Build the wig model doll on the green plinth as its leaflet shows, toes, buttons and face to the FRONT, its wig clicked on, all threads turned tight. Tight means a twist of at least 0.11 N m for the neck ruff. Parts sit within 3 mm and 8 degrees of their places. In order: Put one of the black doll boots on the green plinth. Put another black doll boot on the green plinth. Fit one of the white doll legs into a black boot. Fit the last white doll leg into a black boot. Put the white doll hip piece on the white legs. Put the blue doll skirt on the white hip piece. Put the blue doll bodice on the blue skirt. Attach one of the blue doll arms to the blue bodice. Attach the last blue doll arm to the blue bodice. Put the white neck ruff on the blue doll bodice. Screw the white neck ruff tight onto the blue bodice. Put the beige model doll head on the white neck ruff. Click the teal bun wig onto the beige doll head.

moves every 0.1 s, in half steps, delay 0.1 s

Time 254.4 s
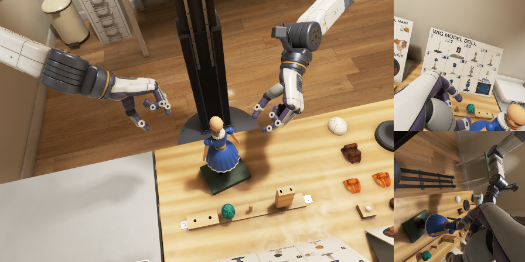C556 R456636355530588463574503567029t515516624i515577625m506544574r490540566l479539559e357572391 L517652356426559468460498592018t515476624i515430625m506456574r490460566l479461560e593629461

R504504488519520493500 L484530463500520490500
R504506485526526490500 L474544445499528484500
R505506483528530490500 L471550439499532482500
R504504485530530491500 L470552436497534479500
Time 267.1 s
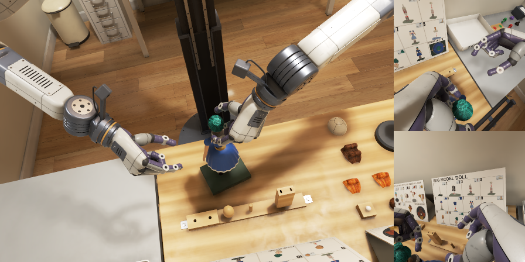C556 R464645334579557521525500403039t515510625i515584626m506544574r490540566l479539559e359583391 L492645352437561548521453586034t515487625i515420625m506457574r490459565l478460558e594585396

R434460498 L553462474t500509500
R429456499 L570466481l501501501
R442462497 L592476492
R464476498 L609486503
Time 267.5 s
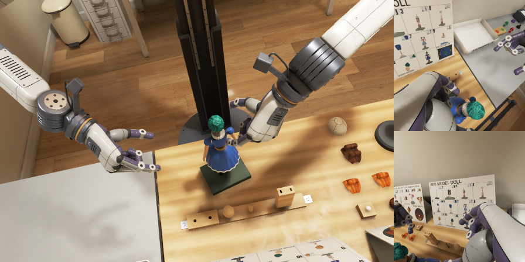C556 R451637334579557520525500403047t515504624i515589625m506544574r490540566l479539559e352579400 L504639349437561548521453586047t515496625i515411625m506457574r490460566l479461560e600582402

R482488497 L622492511e556486568
L620492511e550484567
R500500500 L612490510e543488563
L598492510e532488552
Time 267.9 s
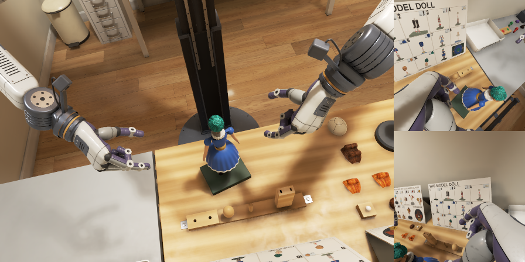C556 R449636334579557521525500403047t515504624i515589625m506544574r490540566l479539559e351578401 L527637351437561548520454586047t515496625i515411625m506457574r490460566l479461560e610580415

L574494508e522492538
L548496506
L522498501
hold
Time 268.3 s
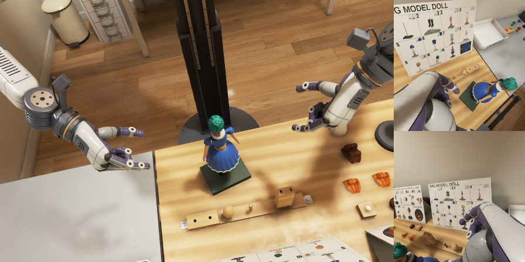C556 R449636334579557521525500403047t515504624i515589625m506544574r490540566l479539559e351578401 L538636352437561548521453586047t515496625i515411625m506457574r490460566l479461560e613579421

hold
hold
hold
hold
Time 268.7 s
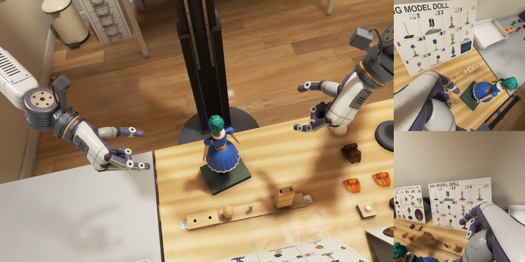C556 R449636334579557521525500403047t515504624i515589625m506544574r490540566l479539559e351578401 L538636352437561548521453586047t515496625i515411625m506457574r490460566l479461560e613579420

hold
hold
hold
hold
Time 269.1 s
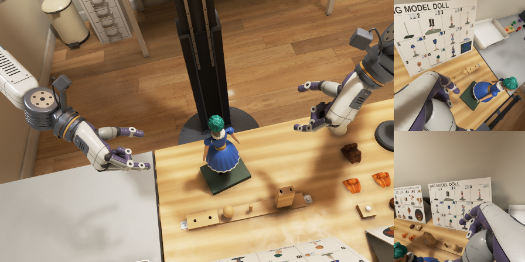C556 R449636334579557521525500403047t515504624i515589625m506544574r490540566l479539559e351578401 L538636352437561548521453586047t515496625i515411625m506457574r490460566l479461560e613579420

hold
hold
hold
hold
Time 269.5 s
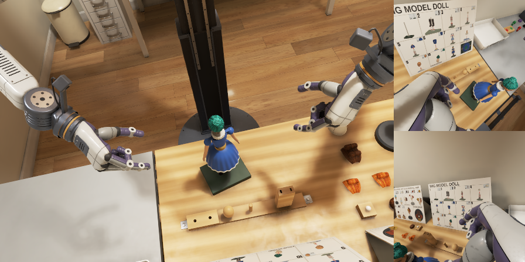C556 R449636334579557521525500403047t515504624i515589625m506544574r490540566l479539559e351578401 L538636352437561548521453586047t515496625i515411625m506457574r490460566l479461560e613579420

done
